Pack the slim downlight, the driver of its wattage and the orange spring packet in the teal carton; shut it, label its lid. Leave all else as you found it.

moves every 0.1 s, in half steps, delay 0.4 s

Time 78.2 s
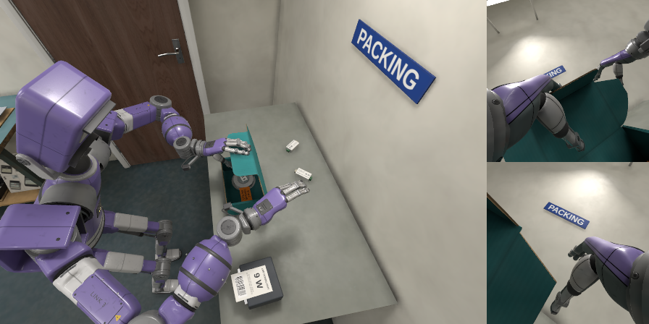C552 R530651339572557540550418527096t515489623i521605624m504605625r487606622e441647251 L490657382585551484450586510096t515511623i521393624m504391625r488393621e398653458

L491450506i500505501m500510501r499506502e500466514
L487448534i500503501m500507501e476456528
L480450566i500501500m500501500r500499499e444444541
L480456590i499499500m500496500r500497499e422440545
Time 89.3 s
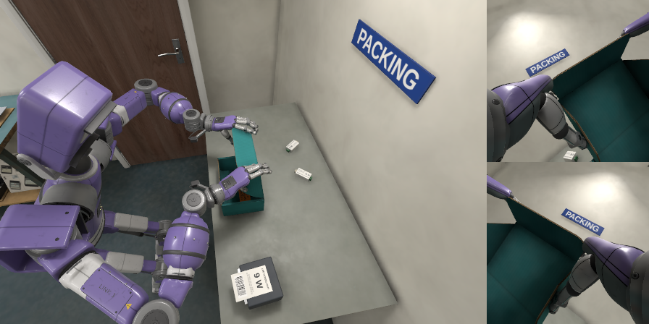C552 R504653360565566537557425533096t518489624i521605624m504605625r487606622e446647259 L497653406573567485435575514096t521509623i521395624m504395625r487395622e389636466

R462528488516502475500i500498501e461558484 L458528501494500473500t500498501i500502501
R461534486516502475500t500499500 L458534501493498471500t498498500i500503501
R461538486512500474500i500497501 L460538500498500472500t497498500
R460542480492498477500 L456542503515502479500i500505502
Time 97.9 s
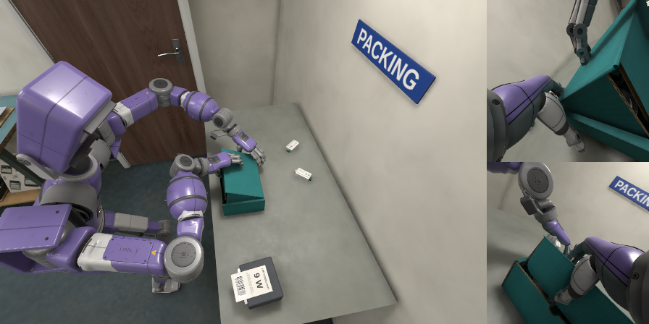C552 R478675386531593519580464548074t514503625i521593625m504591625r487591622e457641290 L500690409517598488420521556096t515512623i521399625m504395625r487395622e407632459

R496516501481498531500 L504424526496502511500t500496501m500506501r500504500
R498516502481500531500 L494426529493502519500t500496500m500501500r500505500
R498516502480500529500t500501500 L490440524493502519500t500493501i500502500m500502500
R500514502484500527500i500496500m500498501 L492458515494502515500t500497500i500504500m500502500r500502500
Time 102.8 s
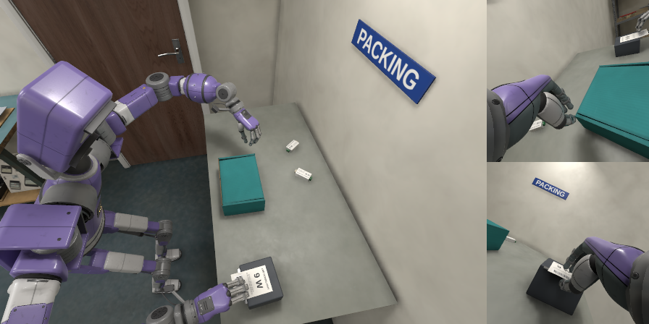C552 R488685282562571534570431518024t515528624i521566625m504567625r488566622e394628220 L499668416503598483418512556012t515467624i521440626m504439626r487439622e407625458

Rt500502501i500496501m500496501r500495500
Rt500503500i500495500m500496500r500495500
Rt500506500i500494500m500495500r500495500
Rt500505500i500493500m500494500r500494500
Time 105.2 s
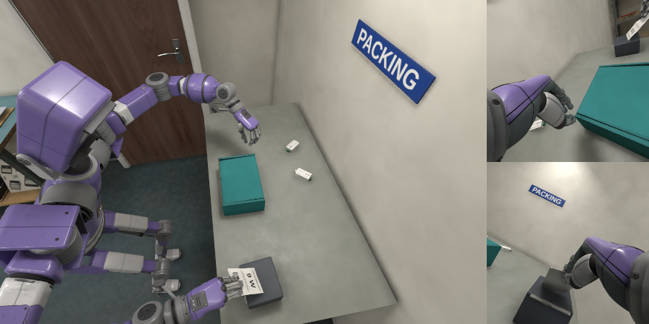C552 R487663284562571533570430518000t515540623i521549625m504553624r488549621e387623219 L499668416503598483418512556012t515467624i521440626m504439626r487439622e408625458

R515498607500502500500e610544543
R511498608e610542556
R505496611500504498500e610542568
R501500611500504500500e606544581
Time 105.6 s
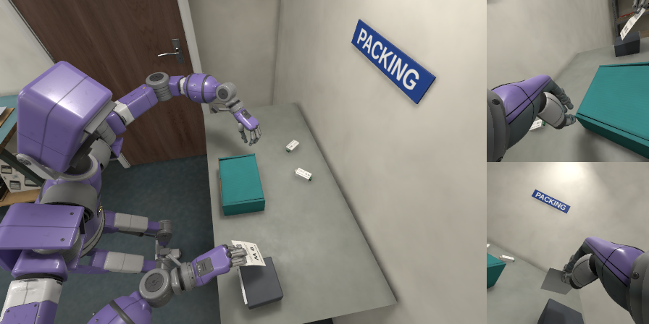C552 R491658304562571534570431518000t515540623i521549625m504553624r488549621e406631223 L499668416503598483418512556012t515467624i521440626m504439626r487439622e408625458

R497500612500504500500e602540593
R493502610500506500500e595536602
R491500609500506500500
R491498613500506500500
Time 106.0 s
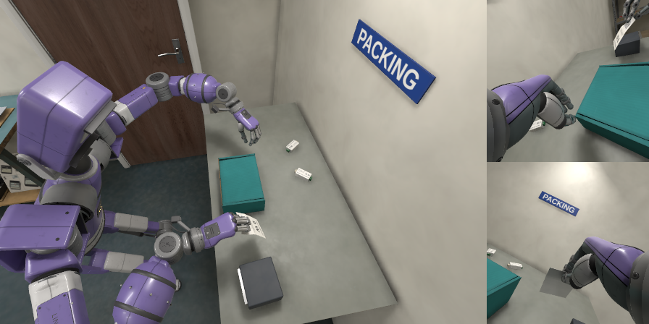C552 R493657327563571532570430516000t515540623i521549625m504553624r488549621e428639236 L499668416503598483418512556012t515467624i521440626m504439626r487439622e407625458

R491500613500506500500e563528628
R489500611500506500500e550520628
R490498607500506498500e537512622
R492498603e525510618
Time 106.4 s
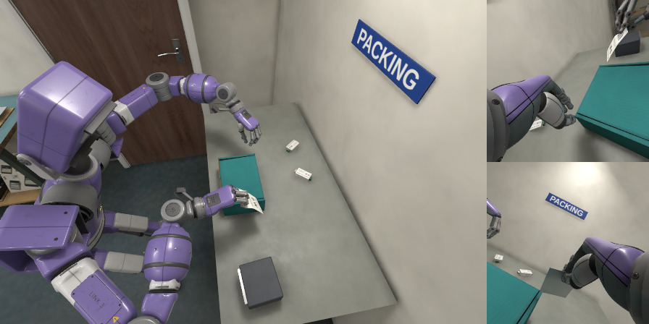C552 R492657346564571530571431514000t515540623i521549625m504553624r488549621e442645252 L499668416503598483418512556012t515467624i521440626m504439626r487439622e407625458

R494500578500504500500e514506589
R494500552e505504560
R496500525e501504530
R499500508e500500510
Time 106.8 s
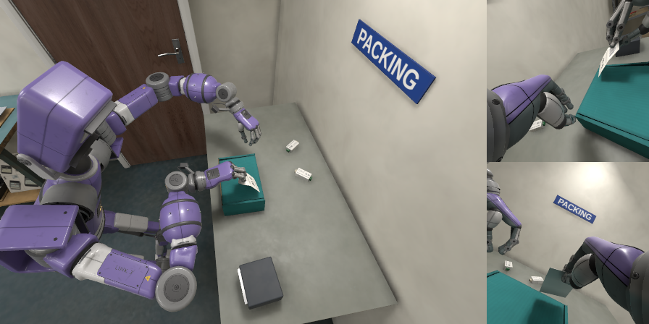C552 R491657371565571527571430511000t515540623i521549625m504553624r488549621e454650284 L499668416503598483418512556012t515467624i521440626m504439626r487439622e408625458

hold
hold
R500500500
Rt503515495i499494497m500495497
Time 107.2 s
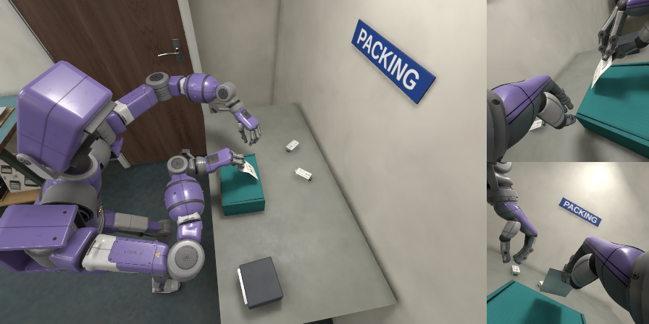C552 R490657381566571526571431510000t515540623i521549625m504553624r488549621e455651292 L499668416503598483418512556012t515467624i521440626m504439626r487439622e408625458

R500508500
R498524502
R490538502 L500504488
R478540499 L499508468
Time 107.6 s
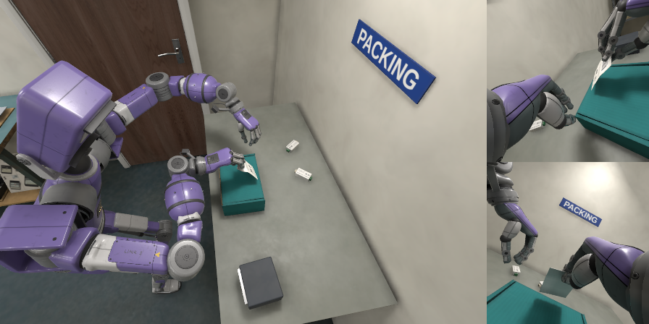C552 R490657381566571526571431510000t515540623i521549625m504553624r488549621e455650292 L499668416503598483418512556012t515467624i521440626m504439626r487439622e408625458

R471538496e492520501 L499516439e515492492
R471536496e492518501 L499522415
R473538496t502508498i500497499m500498499e492520501 L499526401
R475540496t500499500i500501500m500499500e490524500 L498528397
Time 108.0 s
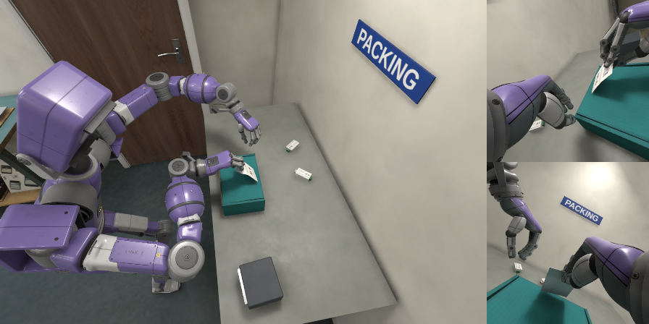C552 R488664381565571526571431510000t515540624i521549625m504552624r488549621e454654292 L499668414503598483418512556012t515467624i521440626m504439626r487439622e408625458

R479542497m500501500r500501500e490524500 L497530405500498500500
R486540498t500498500i500502501m500502500r500502500e490520500 L498532423
R492530499t500499500i500505502m500503500r500503500 L498534452
R496514501t500498499i500509502m500504500r500504500 L498532476
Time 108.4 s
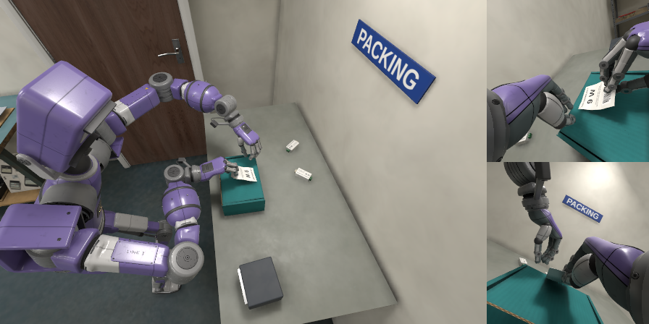C552 R482671380566571526571430510000t515539624i521549625m504553624r488549621e452659292 L498674395502598483418512556012t515467624i521440626m504439626r487439622e414624454

R498504500t500496499i500506500m500504500r500505500 L499522492
Rt501490500i500508499m500509501r500512501
Rt501489500i500510499m500507501r500509501
Rt501490501m500505501r499508501 L500508500
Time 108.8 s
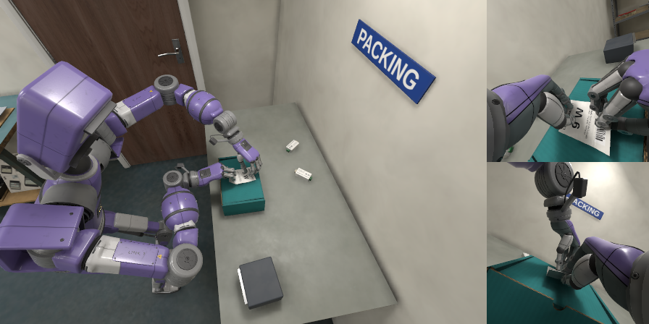C552 R480677380566571526571430510003t514536624i521553626m504555624r488552621e450662292 L498680384503598483418512555012t515467624i521440626m504439626r487439622e418625450

hold
Rt500501500
Rt500505500r500501500
hold
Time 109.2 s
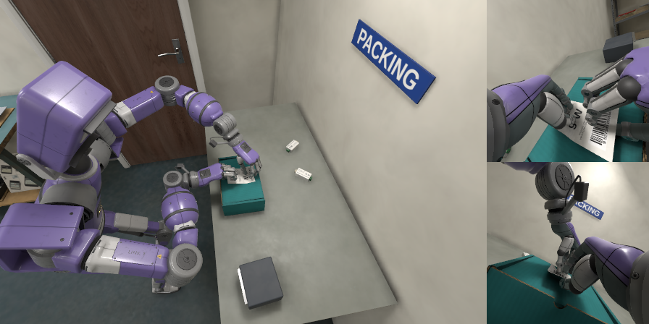C552 R480677380566571526571430510020t515527624i521561625m504563625r488562621e450662292 L498680383503598483418512555012t515466624i521440626m504439626r487439622e418625450

hold
hold
hold
R483496497
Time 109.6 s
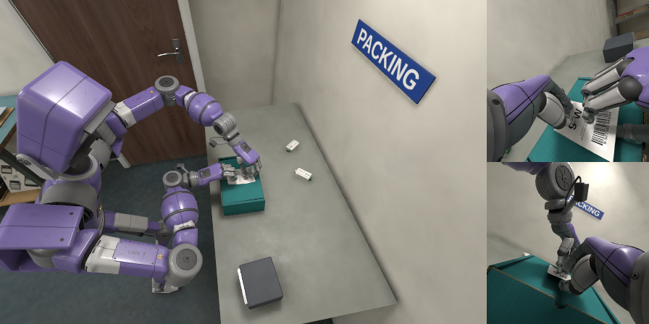C552 R480677380566571526571430510022t516528624i521565625m504564625r487565622e450662292 L498680383503598483418512555012t515466624i521440626m504439626r487439622e418625450

R466492489t499497500i500503500m500504500r500504500 L500506502
R460482466t499491500i500509500m500510500r500509500 L500500502
R470474440498500500500t500486500i500514500m500515500r500511500e501486453 L498492500
R493470418495498505500t500483500i500517500m500516500r500512500e504468420 L482488499t500502501
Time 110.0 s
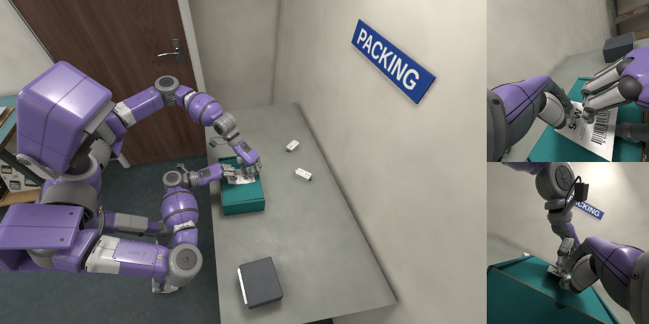C552 R479677380566571526571430510021t516529624i521565625m504564625r487565622e450662292 L498680383503598483418512555012t515466624i521440626m504439626r487439622e418625450

R518472408491496509500t500483500i500516500m500517500r500514500e498454397 L467490497t500501500
R534474406488494514500r500514500e488448386 L471502496
R540474405488494514500e479440382 L486508498t500499500
R542476406488494514500e468438386 L496516499
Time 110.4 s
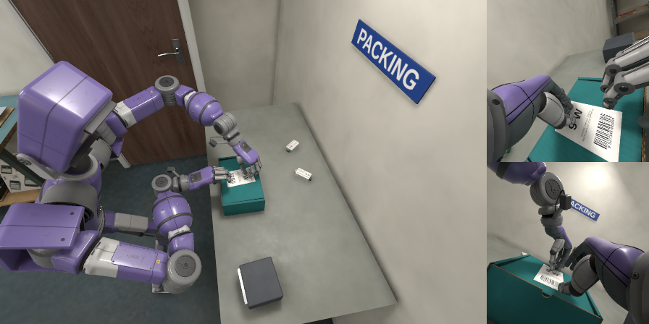C552 R472673372565571526571431511042t515519624i521576625m504576625r487574622e450662287 L497679383503598483418512555012t515467624i521440626m504439626r487439622e418625450

R540476409488494512500e457436391 L500514500
R539476413488494512500e450436401 L500510500
R538478417488494512500 L500508500
R531484436491496509500 L500500500
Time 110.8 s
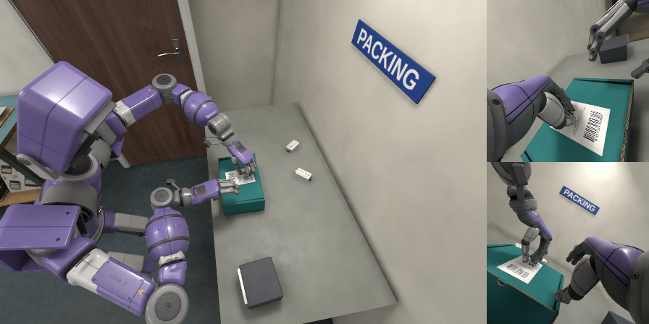C552 R480668350556580522577440520070t515505624i521589625m504589625r487590622e446648259 L493680383503598483418512555012t515467625i521440626m504439626r487439622e416625453

R521488456493496507500 L496492499t500501500
R511494478 L469490497
L444492493
L448502494
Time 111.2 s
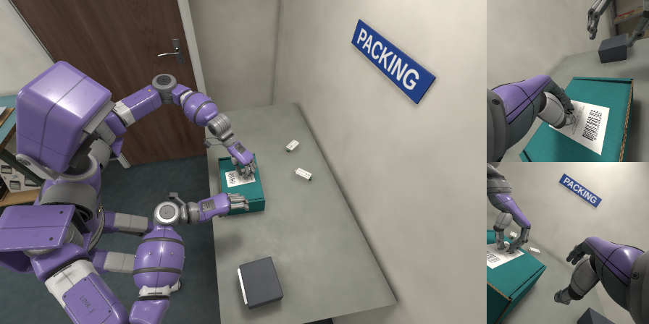C552 R486664335550585518581447527070t515504624i521589625m504590625r487590622e438639245 L492680383503598483418512555012t515466625i521440626m504439626r487439622e416624453

L471510496
L492516499
L500514500
L500510500
